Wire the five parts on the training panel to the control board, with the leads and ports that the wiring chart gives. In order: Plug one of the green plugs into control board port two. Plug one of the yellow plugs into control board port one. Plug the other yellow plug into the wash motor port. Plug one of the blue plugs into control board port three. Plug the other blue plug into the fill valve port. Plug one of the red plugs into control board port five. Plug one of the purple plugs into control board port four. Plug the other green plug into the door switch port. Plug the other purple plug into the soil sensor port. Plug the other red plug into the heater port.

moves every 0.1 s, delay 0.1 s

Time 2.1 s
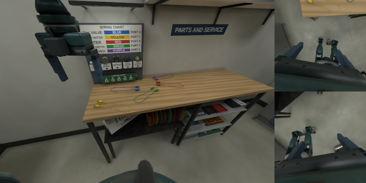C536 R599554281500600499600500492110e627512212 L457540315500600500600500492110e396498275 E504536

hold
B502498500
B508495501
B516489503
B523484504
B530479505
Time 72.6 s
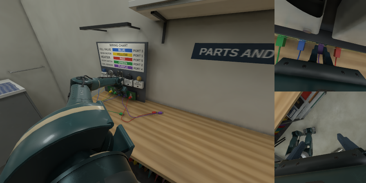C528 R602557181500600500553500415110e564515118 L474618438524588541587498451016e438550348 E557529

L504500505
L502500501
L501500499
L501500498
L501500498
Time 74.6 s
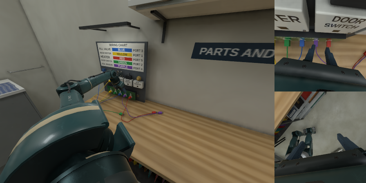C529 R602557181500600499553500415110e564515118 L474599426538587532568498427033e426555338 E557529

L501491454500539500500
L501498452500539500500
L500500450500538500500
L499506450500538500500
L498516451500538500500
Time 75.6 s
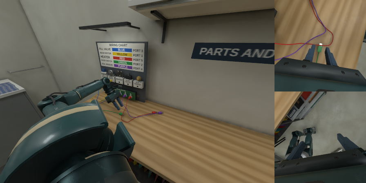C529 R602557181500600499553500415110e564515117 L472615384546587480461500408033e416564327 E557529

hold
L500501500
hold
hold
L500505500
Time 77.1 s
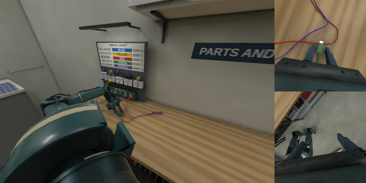C529 R602557181500600499553500415110e564515117 L472627384546586480461500408027e417565328 E557529

hold
hold
hold
hold
L493498503502500504500
L485495506504500509500
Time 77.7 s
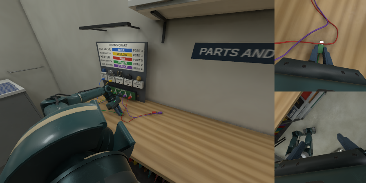C529 R602557181500600499553500415110e564515117 L471627384546587481461500408016e417564327 E557529

L478489510505498514500
L475481513506494516500
L486465514503484509500e496496496
L499451513500473500500e496501495
L505455512499467495500e496501495
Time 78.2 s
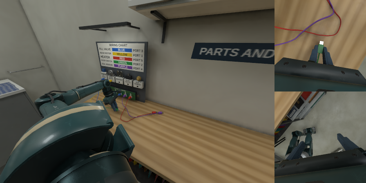C529 R602557181500600499553500415110e564515117 L462614391530595494478501403016e414561326 E557529

L506466512500464494500e495502493
L506474513501463494500e495504492
L505479513502463494500e495505491
L504481514503463494500
L504481517503463494500
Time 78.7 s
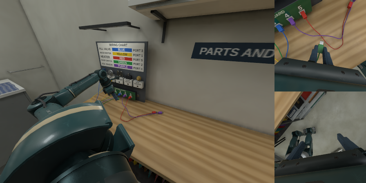C529 R602557181500600499553500415110e564515117 L465598397536592519545501411016e412562322 E557529

L511480529503465495500
L518480541503469496500
L522483547503476498500
L522488545503484499500
L517493533502492499500
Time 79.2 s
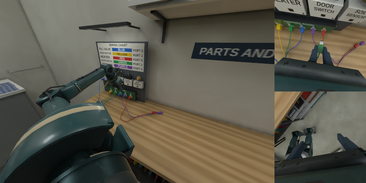C529 R602557181500600499553500415110e564515117 L473588417525588541585500448016e421555334 E557529

L510498520501497500500
L504500509500499500500
hold
L500500500
hold
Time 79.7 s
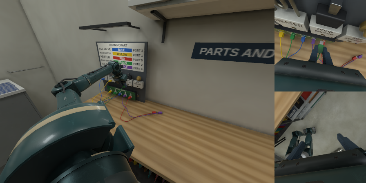C529 R602557181500600499553500415110e564515117 L477586425523587543588500452016e426552338 E557529

L501500501
L502500504
L504500508
L505500510500500499500
L506500511
L506500510
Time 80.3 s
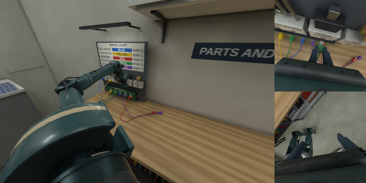C529 R602557181500600499553500415110e564515117 L479586428524587543588499452016e429551341 E557529

L505500510
L505500509
L506500510
L507500511
L507500512
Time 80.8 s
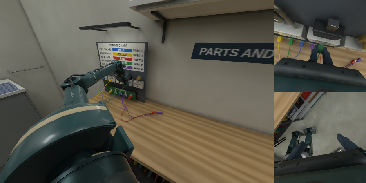C528 R602557181500600500553500415110e564515118 L481586433524588542588499452016e434549345 E557529

L506500510
hold
L503500506
L501500502
L501500500
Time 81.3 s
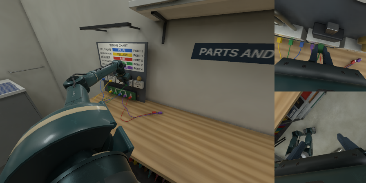C528 R602557181500600500553500415110e564515118 L481586433524588542588499452016e433549344 E557529

L500500499
hold
hold
hold
hold
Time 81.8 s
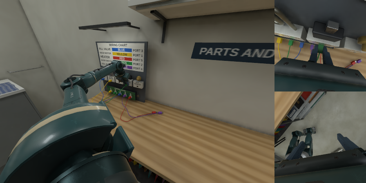C529 R602557181500600499553500415110e564515117 L481586432524587543588500452016e432550343 E557529

L500500499500500500517
hold
hold
hold
hold
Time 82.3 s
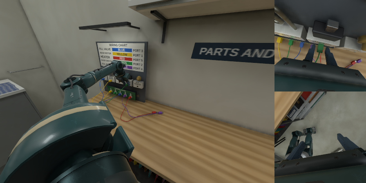C529 R602557181500600499553500415110e564515117 L481586432524587543588500452033e432550343 E557529

L500499500
L500496500
L500491499
L500488493
L504491476500501500500e488509490
L510497461500503500500e480514484
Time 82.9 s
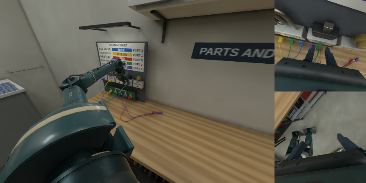C529 R602557181500600499553500415110e564515117 L481582427524587543587500452033e429551341 E557529

L523507456500507500500e483510486
L537515457500511500500e491505492
L551517466500516500500e503498503
L559515475499519500500e516493513
L561516478499520500500
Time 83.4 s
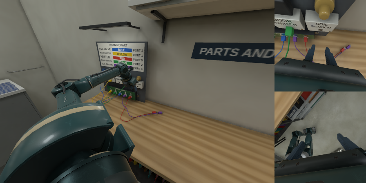C529 R602557181500600499553500415110e564515118 L503588407533587537574500433033e428552340 E557529

L561515478500520500500
L561515478500520500500
L559517478500520499500
L555525478500521499500
L548533478500522500500
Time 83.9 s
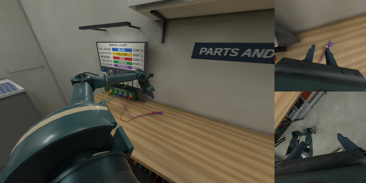C529 R602557181500600499553500415110e564515118 L535598394545587521543500410033e444547350 E557529

L538539479500522500500
L527540483500519499500
L514533490500512499500e516502504
L505521496e509501502
L501509499501501500500e504501501
